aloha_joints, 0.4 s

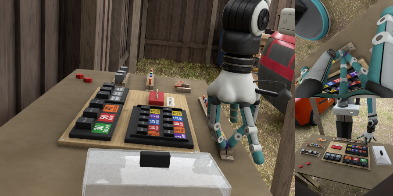R joints -46 47 108 0 25 48, 402 352 891, 0 0 -100, 100 -4 0, 4, tips 0 -10 147, 112 -36 130, 7 8 147, -6 7 148, -112 -36 130. Torso joints 814. Base. Camera 592 1028 1153, -3 -96 -26, -100 0 8
[-0.798, 0.814, 1.893, 0.000, 0.433, 0.842, 0.03, 0.000, -0.010, 0.147, 0.112, -0.036, 0.130, 0.007, 0.008, 0.147, -0.006, 0.007, 0.148, -0.112, -0.036, 0.130, 0.814, 0.000, 0.000, 0.000]

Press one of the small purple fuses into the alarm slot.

[-0.775, 0.723, 1.901, 0.002, 0.516, 0.818, 0.00, 0.000, 0.003, 0.139, 0.101, -0.032, 0.139, 0.000, -0.001, 0.140, 0.002, -0.003, 0.140, -0.101, -0.033, 0.139, 0.814, 0.000, 0.000, 0.000]
